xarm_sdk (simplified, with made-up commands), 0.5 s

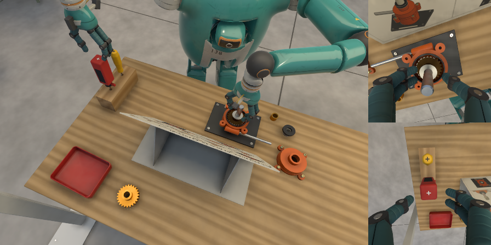R 282 -477 259, 4 2 -100, 42 91 4, 62, tips 0 -40 145, 12 40 147, -12 39 147. L 418 9 95, -1 1 -100, -70 -71 0, 48, tips 0 33 145, 12 -32 147, -12 -32 147. Base. Camera 821 -228 727, -50 5 -87, 4 100 3
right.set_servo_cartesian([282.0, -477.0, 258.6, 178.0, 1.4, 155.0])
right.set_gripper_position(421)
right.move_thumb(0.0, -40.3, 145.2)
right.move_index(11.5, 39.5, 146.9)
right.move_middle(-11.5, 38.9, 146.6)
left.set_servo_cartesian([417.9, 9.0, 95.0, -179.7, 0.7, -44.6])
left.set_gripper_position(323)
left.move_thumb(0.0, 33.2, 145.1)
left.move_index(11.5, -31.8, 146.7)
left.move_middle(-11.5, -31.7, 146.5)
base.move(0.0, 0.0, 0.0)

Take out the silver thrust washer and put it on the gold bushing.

right.set_servo_cartesian([282.0, -477.2, 258.5, 178.0, 1.4, 155.0])
right.set_gripper_position(425)
right.move_thumb(0.0, -41.2, 145.1)
right.move_index(11.5, 39.9, 147.0)
right.move_middle(-11.5, 39.8, 146.6)
left.set_servo_cartesian([418.1, 9.0, 75.9, -179.7, 0.5, -44.7])
left.set_gripper_position(227)
left.move_thumb(0.0, 25.4, 145.1)
left.move_index(11.5, -22.2, 146.6)
left.move_middle(-11.5, -28.6, 146.6)
base.move(0.1, 0.1, 0.0)
